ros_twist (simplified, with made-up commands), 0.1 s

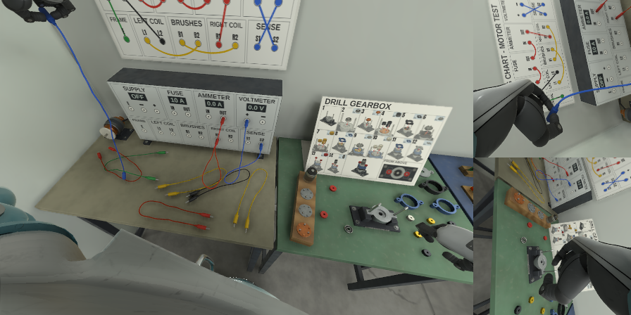R 376 -371 163, 30 -26 -92, 66 75 0, 11, tips 18 28 106, 17 66 108, 6 43 74. L 411 581 512, 28 73 -63, -93 36 0, 2, tips 18 -34 106, 18 -57 108, 6 -45 63. Base. Head 21 51. Camera 110 28 618, 59 23 -77, 36 -93 0

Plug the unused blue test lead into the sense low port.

right_twist: {linear: {x: 0.000, y: 0.000, z: 0.000}, angular: {x: 0.00, y: 0.00, z: 0.00}}
right_gripper: {position: 0.011}
right_thumb: {thumb_x: 0.000, thumb_y: 0.000, thumb_z: 0.000}
right_index: {index_x: 0.000, index_y: 0.000, index_z: 0.000}
right_middle: {middle_x: 0.000, middle_y: 0.000, middle_z: 0.000}
left_twist: {linear: {x: -0.001, y: -0.001, z: 0.123}, angular: {x: 0.02, y: -0.03, z: -0.03}}
left_gripper: {position: 0.000}
left_thumb: {thumb_x: 0.000, thumb_y: 0.000, thumb_z: 0.000}
left_index: {index_x: 0.000, index_y: 0.000, index_z: 0.000}
left_middle: {middle_x: 0.000, middle_y: 0.000, middle_z: 0.000}
cmd_vel: {linear: {x: 0.000, y: 0.000}, angular: {z: 0.00}}
head: {pan: 0.00, tilt: 0.00}
